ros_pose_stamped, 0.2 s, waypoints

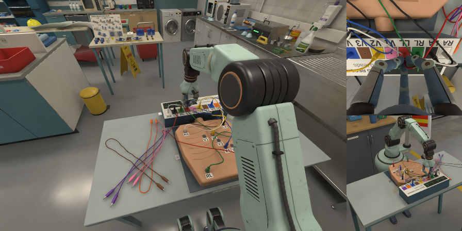R 567 -7 123, 0 1 -100, 50 87 0, 2, tips 0 -8 147, 9 6 147, -7 4 147. Base. Head -13 46. Camera 55 192 587, 68 -16 -72, -22 -97 0
pose: {position: {x: 0.5671, y: -0.0071, z: 0.1228}, orientation: {x: -0.259, y: -0.966, z: -0.003, w: 0.001}}
gripper: {position: 0.0019}
thumb: {thumb_x: 0.0000, thumb_y: -0.0084, thumb_z: 0.1470}
index: {index_x: 0.0094, index_y: 0.0058, index_z: 0.1472}
middle: {middle_x: -0.0065, middle_y: 0.0036, middle_z: 0.1470}
base: {forward: 0.0000, left: 0.0000, turn_left: 0.000}
head: {pan: -0.225, tilt: 0.799}

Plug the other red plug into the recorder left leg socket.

pose: {position: {x: 0.5670, y: -0.0073, z: 0.1054}, orientation: {x: -0.259, y: -0.966, z: -0.003, w: -0.001}}
gripper: {position: 0.0000}
thumb: {thumb_x: 0.0000, thumb_y: -0.0010, thumb_z: 0.1441}
index: {index_x: 0.0007, index_y: 0.0006, index_z: 0.1423}
middle: {middle_x: 0.0033, middle_y: -0.0020, middle_z: 0.1413}
base: {forward: -0.0001, left: 0.0000, turn_left: 0.000}
head: {pan: -0.223, tilt: 0.799}
